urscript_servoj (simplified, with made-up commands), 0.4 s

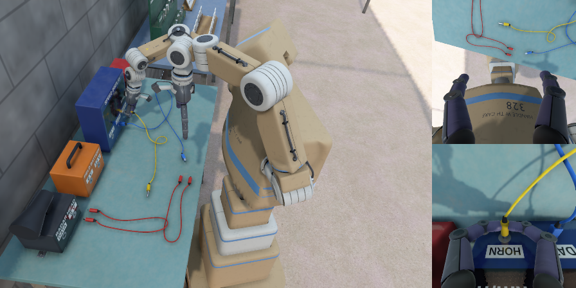R joints 104 53 -119 81 -65 2 51, 460 -467 39, 17 -7 -98, 37 93 0, 6, tips 0 -11 127, 0 12 129. L joints 165 -15 -122 80 -29 77 -59, 281 -29 368, 0 0 -100, 0 -100 0, 126, tips 0 75 146, 0 -74 147. Torso joints 478. Base. Camera 393 730 1037, -21 -67 -71, -97 21 8
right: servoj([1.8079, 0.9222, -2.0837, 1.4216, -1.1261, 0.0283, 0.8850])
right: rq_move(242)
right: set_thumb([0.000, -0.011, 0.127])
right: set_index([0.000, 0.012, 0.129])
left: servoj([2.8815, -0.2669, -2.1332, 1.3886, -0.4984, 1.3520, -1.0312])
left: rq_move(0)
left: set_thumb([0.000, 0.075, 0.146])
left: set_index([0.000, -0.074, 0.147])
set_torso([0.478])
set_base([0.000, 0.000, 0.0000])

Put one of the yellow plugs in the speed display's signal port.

right: servoj([1.7966, 0.9192, -2.0788, 1.3948, -1.0774, -0.0062, 0.8648])
right: rq_move(255)
right: set_thumb([0.000, 0.007, 0.115])
right: set_index([0.000, -0.017, 0.106])
left: servoj([2.8774, -0.2714, -2.1384, 1.3814, -0.4966, 1.3545, -1.0337])
set_base([0.000, 0.000, 0.0001])
